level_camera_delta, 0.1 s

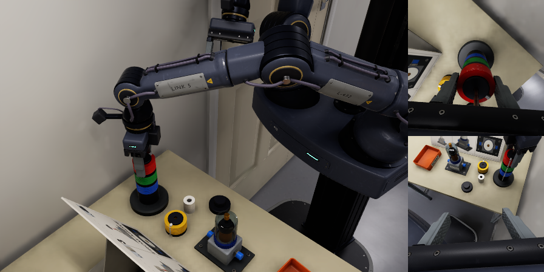R 57 523 864, -17 79 -59, -96 0 28, 86. L -144 677 675, 0 100 0, 13 0 99, 55. Base. Camera 1622, 0 66 75, 100 -1 0

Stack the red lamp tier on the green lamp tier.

R500500500 L501502500500500500531 B500500500
